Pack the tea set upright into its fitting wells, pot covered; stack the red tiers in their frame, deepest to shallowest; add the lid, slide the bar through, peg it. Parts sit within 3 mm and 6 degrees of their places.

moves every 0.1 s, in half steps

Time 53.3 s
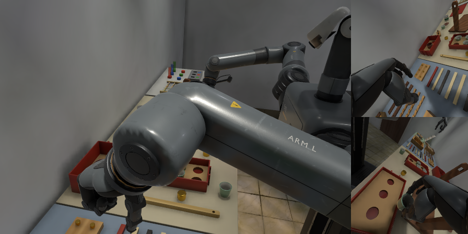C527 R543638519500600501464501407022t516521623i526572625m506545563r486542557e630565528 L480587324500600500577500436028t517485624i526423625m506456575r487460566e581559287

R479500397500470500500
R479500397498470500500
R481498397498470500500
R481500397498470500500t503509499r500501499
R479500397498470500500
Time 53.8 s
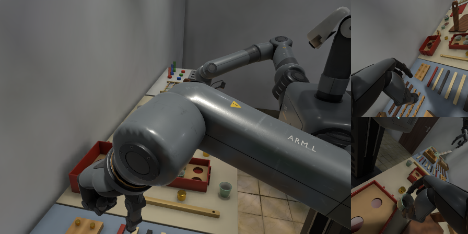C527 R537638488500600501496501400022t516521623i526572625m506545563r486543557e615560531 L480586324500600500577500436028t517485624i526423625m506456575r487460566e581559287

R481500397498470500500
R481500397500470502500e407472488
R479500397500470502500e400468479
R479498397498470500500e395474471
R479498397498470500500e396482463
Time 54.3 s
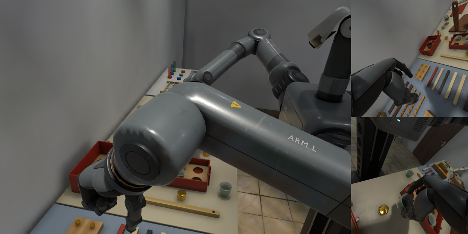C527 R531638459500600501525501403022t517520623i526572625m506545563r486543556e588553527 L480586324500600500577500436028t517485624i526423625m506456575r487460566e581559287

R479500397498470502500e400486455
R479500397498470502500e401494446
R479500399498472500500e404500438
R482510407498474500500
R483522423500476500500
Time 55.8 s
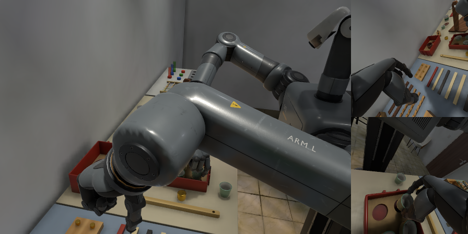C527 R525646425499600500556501417022t517520623i526572625m506545563r486543556e554556506 L480587324500600501577500436028t517485624i526423625m506456575r487460566e581559287

R500520500
R500522500t500510499
R500522500
R500520500
hold
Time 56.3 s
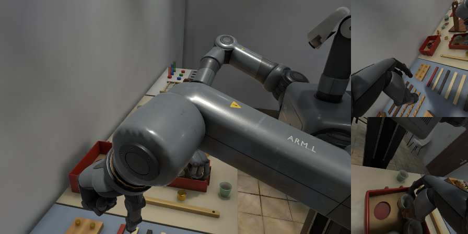C527 R525652425499600500556500417022t516520624i526572625m506545563r486543556e552559506 L480586324500600501577500436028t517485624i526423625m506456575r487460566e581559287

hold
R502502500500500502500
Rt503510498
hold
hold
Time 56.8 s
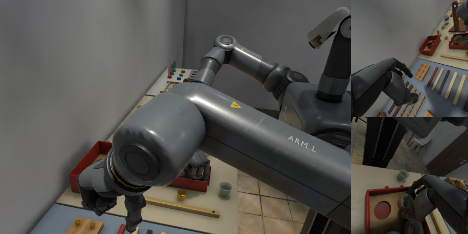C527 R525652425499600500556501417022t516520624i526571625m506545563r486543556e552559506 L480587324500600501577500436028t517485624i526423625m506456575r487460566e581559287

R500500500t501505499i500495499
R500498500t499500500i500499500
Rt499499500i500501500
Rt499499500i500502500
Rt500498500i500503500
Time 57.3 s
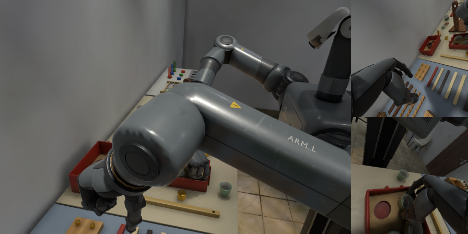C527 R525652425499600500556501417024t516518624i526572625m506545563r486543556e552559506 L480587324500600501577500436028t517485624i526423625m506456575r487460566e581559287

Rt500498500i500504500
Rt500497500i500504500
R502498500i500504500
R500490502i500504500
R500478502
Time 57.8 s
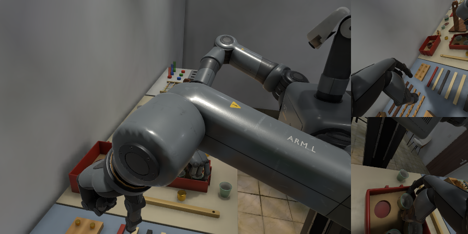C527 R525651425499600500556501417029t515515623i526577625m506545563r486543556e552559506 L480587324500600501577500436028t517485624i526423625m506456575r487460566e581559287

R500456502i500501500e512478503
R500436502i500499500m500500502r500499502e518470504
R500428500t501500500m500499506r500498505e521470506
R500430500500500498500m500498507r500497506e521474506
R498446500t501501500m500499507r500498507
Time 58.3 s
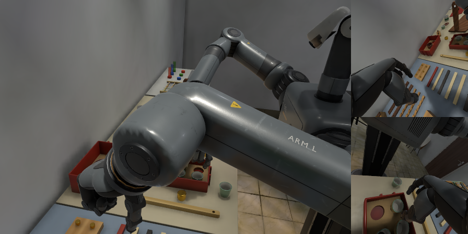C527 R525635426499600500556501417029t516515623i526577625m506544569r487541561e557551508 L480587324500600501577500436028t517485624i526423625m506456575r487460566e581559287

R498464500m500500506r500499505
R500482500r500500504e503504506
hold
hold
R500500500
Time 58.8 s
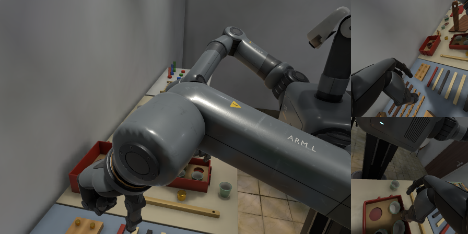C527 R525630426499600500556500417028t516516623i526577625m506544574r487540566e559551509 L480587324500600501577500436028t517485624i526423625m506456575r487460566e581559287

hold
B492500500
B478500500
B463500500
B453500500
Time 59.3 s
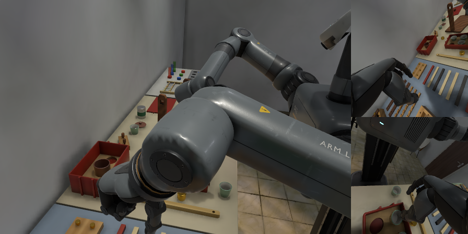C527 R535630423500600500556500417028t516516623i526577625m506544574r487540566e567551507 L491587322501600500577500436028t517485624i526423625m506456575r487460566e590559285

B447500500
B448500500
B454500499
B466500499
B481500500
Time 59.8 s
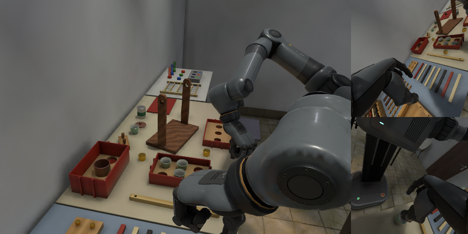C527 R559629419499600500556501417028t516516623i526577625m506544574r487540566e593551502 L515586318500600501577501436028t517485624i526423625m506456575r487460566e615559280

B494500496
B500500483
B501500465
L500498504 B501500448
R504498504 L505496506 B500500438
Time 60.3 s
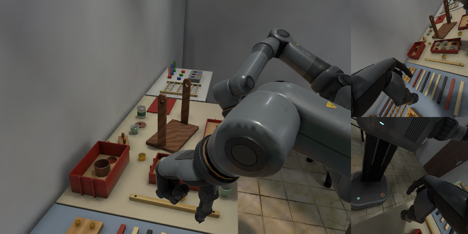C527 R563630430499600500546501411028t516516623i526577625m506544574r487540566e604551507 L507587335500600501569500427028t517485624i526423625m506456575r487460566e606559284

R502500504 L501498506 B500500435
B500500438
B500500446
B500500458
L502498496 B500500474
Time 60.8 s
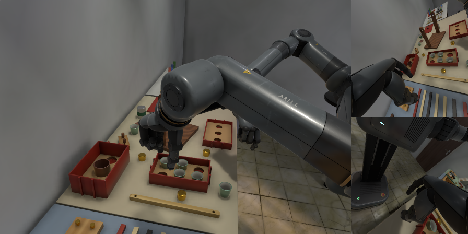C527 R571630448499600500527500404028t517516623i526577625m506544574r487540566e629551515 L497586366500600500552500415028t517485624i526423625m506456575r487460566e582559297

R500498498 L502500496
L501500494
hold
R500500498
L500500502
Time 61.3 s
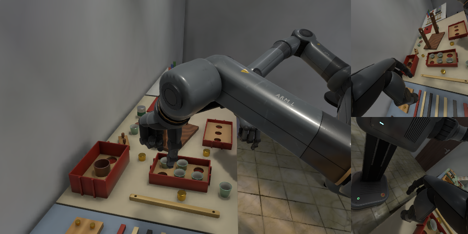C527 R571630448499600500527500404028t517516623i526577625m506544574r487540566e631551516 L497586366500600500552500415028t517485624i526423625m506456575r487460566e581559298

hold
hold
R489506507500502500500t500501500
R475512516500504500500t501502500i500498500
R460522530500506500500t501506499i500494499m500500499r500500499
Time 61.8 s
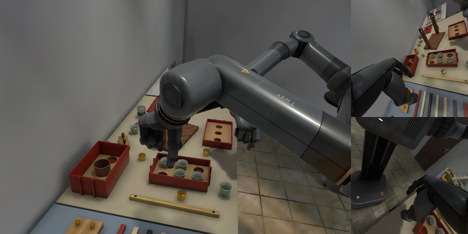C527 R568632450499600500525500403027t517517623i526576625m506544574r487540566e629552516 L497587366500600500552500415028t517485624i526423625m506456575r487460566e581559298

R445530539500510500500t500501500i500499500m500500501r500500501e476522496
R434534546500512500500t500504500i500496500m500500499r500500499e467526493
R430536548500512500500t499499501i500501501m500500501r500500501e465530491
R428538550500512500500t500499500e463536489
R428538550500512500500e463540487
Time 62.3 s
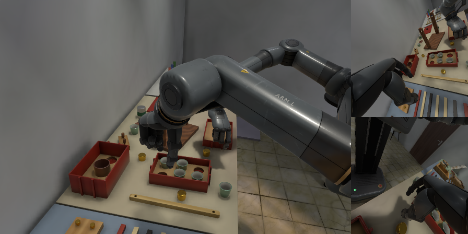C527 R549642463500600500514500401024t517519624i526574625m506544575r487540567e620561514 L497587366500600500552500415028t517485624i526423625m506456575r487460566e581559298

R434536546500512500500i500501500e463540485
R443536539502510500500e466536483
R464534525502508502500e477526488
R485528509
R496516502
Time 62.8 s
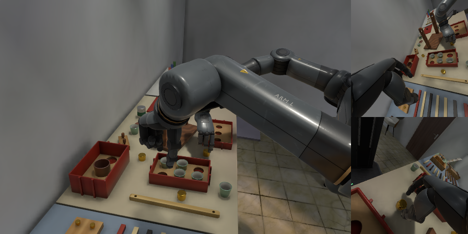C527 R538651470501600500507500400025t517518623i526575625m506544575r487540567e613570510 L497587366500600500552500415028t517485624i526423625m506456575r487460566e581559298

hold
hold
hold
hold
R500508500
R500518500t500503500i500497500
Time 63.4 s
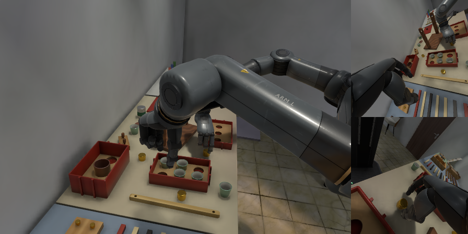C527 R538652471500600500507500400025t517518623i526574625m506544575r487540567e613570510 L497587366500600500552500415028t517485624i526423625m506456575r487460566e581559298

R500524500t500508500i499491500
R500520500t500512500i499488500
R502512500t500502500i500497499r500500499
Rt500506499i499494498m500500498r500500498
Rt501509498i499491497m500500497r500500497
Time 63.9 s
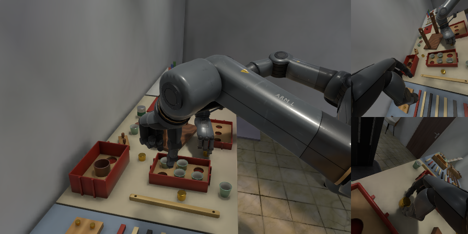C527 R539656471500600500507500400013t516525623i525566624m506544574r487540566e612573510 L497587366500600500552500415028t517485624i526423625m506456575r487460566e581559298

Rt501510498r500500497
Rt501510498m500500497r500500497
Ri499491498m500500497r500500497
Rt502510498m500500497r500500497
Rm500500497r500500497
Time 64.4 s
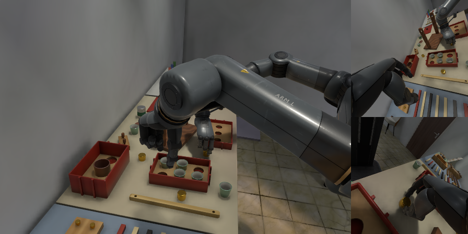C527 R539656471500600500507500400012t516527623i525565625m506544569r487540561e612573510 L497587366500600500552500415028t517485624i526423625m506456575r487460566e581559298

R500498500
R500484502m500500497r500501497
R505468508e508482505
R518456527m500500497e523468514
R532450549r500501499
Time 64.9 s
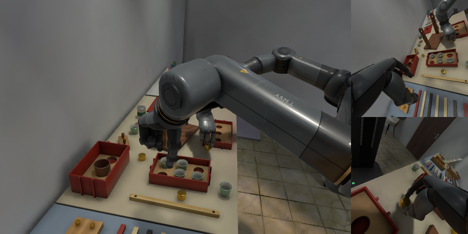C527 R541648475500600501507501400012t516527623i525565625m506544565r487541558e615569512 L497587366501600501552500415028t517485624i526423625m506456575r487460566e581559298

R544458566
R549472578500502500500t503509498m500501498r500501499e557484533
R549494578e551490528
R542510565500502498500e538502521
R525526538e519508510
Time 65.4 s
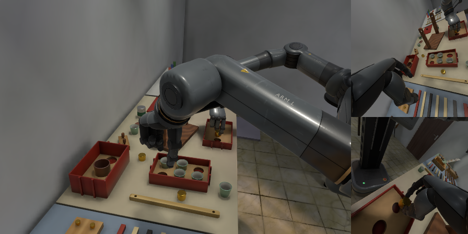C527 R553645494500600500505500400012t517527623i525565625m506545563r486543556e629565520 L497587366500600500552500415028t517485624i526423625m506456575r487460566e581559298

R507530513
R500520502
L500500498
hold
R502500500
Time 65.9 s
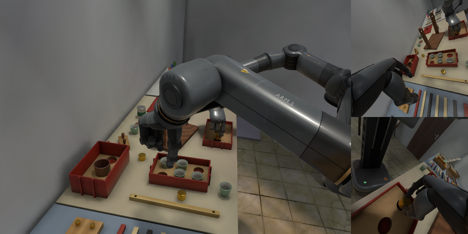C527 R554649494500600500505500400012t517527623i525565625m506545563r486543556e629567520 L497587366500600500552500415028t517485624i526423625m506456575r487460566e581559298

L500500502
hold
hold
hold
R500506500
R498512500498500502500
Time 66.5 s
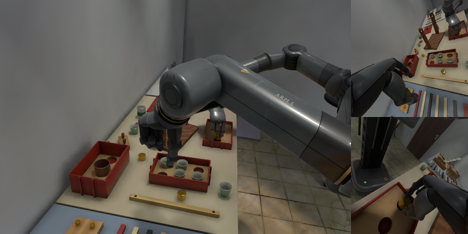C527 R554649494500600500505500400012t517527623i525565625m506545563r486543556e629567520 L497587366500600500552500415028t517485624i526423625m506456575r487460566e581559298

R498516500
R500518500500500500500
R500516500
R500514500
hold
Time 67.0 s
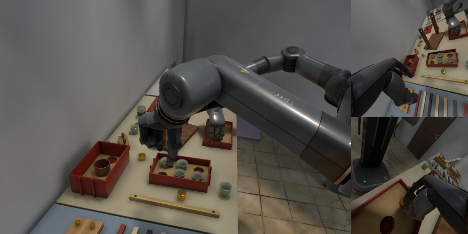C527 R554654494500600500506500400012t517527623i525565625m506545563r486543556e628570521 L497587366500600500552500415028t517485624i526423625m506456575r487460566e581559298

hold
hold
R500500500
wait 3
Rt501505499i500496499
R502498500t500501500i500499500
Rt500499500i500501500
R500498500t500498500i500501500
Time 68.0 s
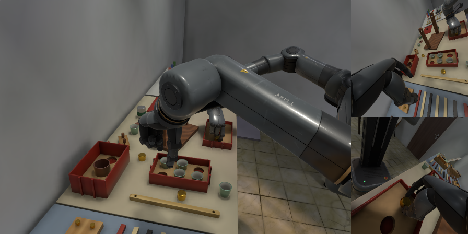C527 R554654494500600500505500400015t517525624i525567625m506545563r486543556e628570521 L497587366500600500552500415028t517485624i526423625m506456575r487460566e581559298

Rt500498500i500502500
Rt500497500i500503500
hold
R500498502i500502500m500499505r500499504
R500486502m500500506r500499505
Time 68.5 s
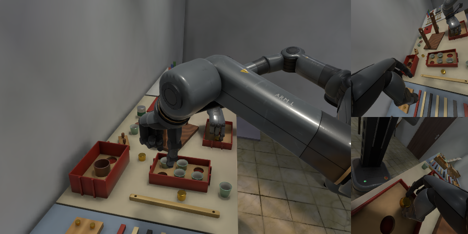C527 R554654494500600500505500400019t517522623i526570625m506544564r487542557e628570521 L497587366500600500552500415028t517485624i526423625m506456575r487460566e581559298

R500470500t500499500i500502500m500500506r500499505
R498460476500506500500t500493500i500507500m500500506r500499505e510470497
R497458446500516500500t500489500i501511500m500500505r500499505
R495470418500522500500m500500504
R493488400500526500500m500500503r500500502
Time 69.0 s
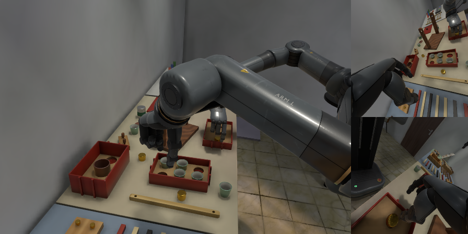C527 R553645481500600500493500400034t516512624i527581625m506544574r487540566e631563520 L497587366500600500552500415028t517485624i526423625m506456575r487460566e581559298

R493498392500530500500r500500501e489468485
R492500390498530500500e480462478
R492498390498530502500e473460470
R492498390500530502500e466454459
R492498390500530500500e457442442
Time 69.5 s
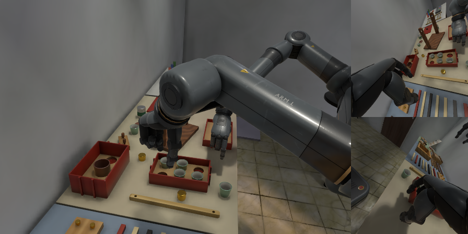C527 R550644451500600501464501407036t516511623i527582625m506544575r487540566e624552513 L497587366500600500552500415028t517485624i526423625m506456575r487460566e581559298

R492498390498530500500e449430420
R492498390498530502500
R492500390500530502500
R493500394500528500500
R494502404500526500500
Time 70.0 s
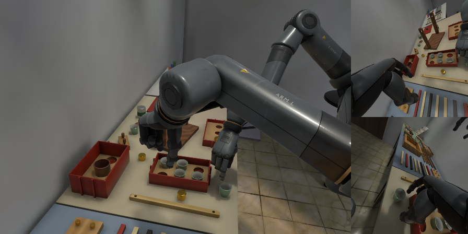C527 R548644424501600500442501419036t516511623i527582625m506544575r487540566e611532481 L497587366500600500552500415028t517485624i526423625m506456575r487460566e581559298

R496514434500520502500
R497524468500510502500
R499518490
hold
hold
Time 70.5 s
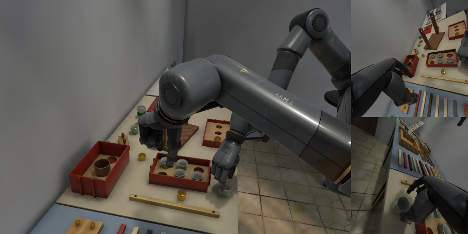C527 R548648415501600500435500424036t516511623i527582625m506544575r487540566e608529462 L497587367500600500552500415028t517485624i526423625m506456575r487460566e581559298

hold
R500500498
hold
hold
R500512502
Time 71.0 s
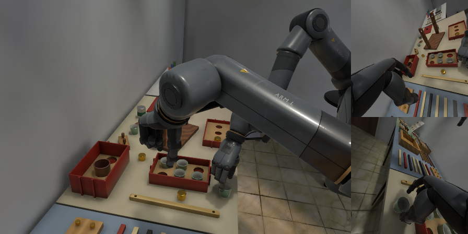C527 R548648415500600500435500424036t516511623i527582625m506544575r487540566e608529462 L497587366500600500552500415028t517485624i526423625m506456575r487460566e581559298

R500522502t501503500i500497500
R500526500t500509500i499492500
R500524500t500512500i499488500e489512485
R500514502t500503500i500497500m500500499e493508489
R500504500i500498500m500499500e498502496
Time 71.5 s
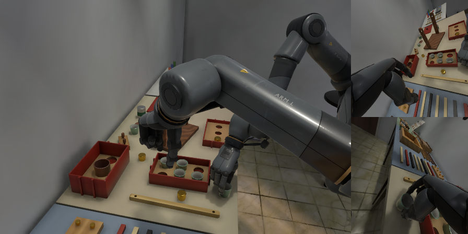C527 R548653415500600500435500424024t517518624i526574625m506544575r487540566e605532459 L497587366500600500552500415028t517485624i526423625m506456575r487460566e581559298

Rt501501500i500496499e500500498
Rt500506499i499491498m500500498r500500498
Rt501510498i499488497m500500497r500500497
Rt501510498i499490498m500500497
Rt501510498i499490498m500500497r500500497
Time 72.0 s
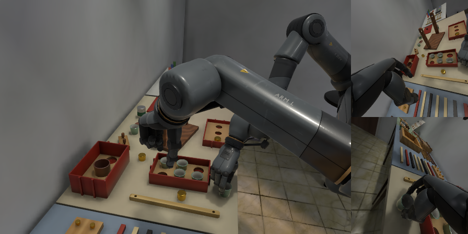C527 R548653415500600500435500424022t516519623i526571624m506543572r487540564e605532459 L497587366500600500552500415028t517485624i526423625m506456575r487460566e581559298

Rm500500497r500500497
R500498500t502510499m500500497
R500484500m500500497r500500497
R496466502498502500500
R484446505m500500497r500501497
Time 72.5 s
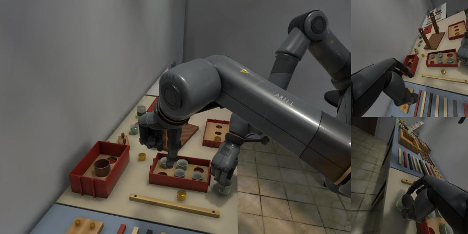C527 R547648415500600499434500425022t516519623i526571625m506544568r487540559e607530461 L497587366500600501552500415028t517485624i526423625m506456575r487460566e581559298

R467434511500504500500
R442446521502516500500m500500497r500501498
R418468529502526498500
R408486528500528498500
R404496530500528500500m500501499r500501499
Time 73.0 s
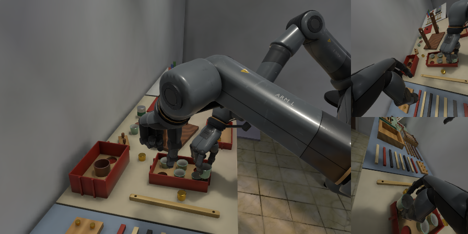C527 R527638422501600500421501438022t516519623i526571625m506544564r487542557e607531466 L497587366500600500552500415028t517485624i526423625m506456575r487460566e581559298

R404500532500526502500
R402500533500526502500
R404500530502526502500
R404500530502526502500e465556493
R414510528500524502500e466566501
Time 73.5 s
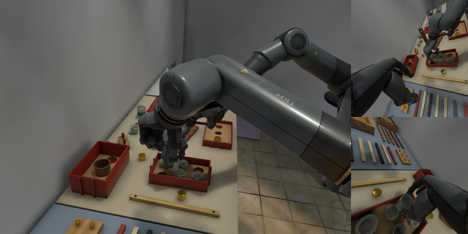C527 R501639431502600500409502460022t516519623i526571625m506545564r486543556e597544464 L497587366500600500552500415028t517485624i526423625m506456575r487460566e581559298

R428524524500522504500e468568501
R455532514500514504500e478554502
R482532504500504502500e486536503
R498520498e494516501
Re500502498
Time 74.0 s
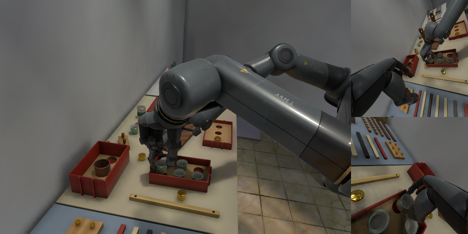C527 R493645433501600500406501467022t516519623i526571625m506545564r486543556e592557466 L497587366500600500552500415028t517485624i526423625m506456575r487460566e581559298

hold
R500500500500500502500
hold
hold
hold
R504504500
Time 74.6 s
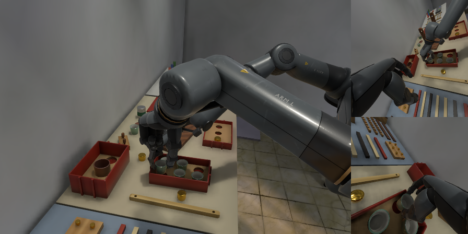C527 R493645433500600501406500467022t516519623i526571625m506545564r486543556e592557465 L497587366500600500552500415028t517485624i526423625m506456575r487460566e581559298

R506510497e501502506
R506514497e499506508
R502516500e497512508
R502518500
R500518500
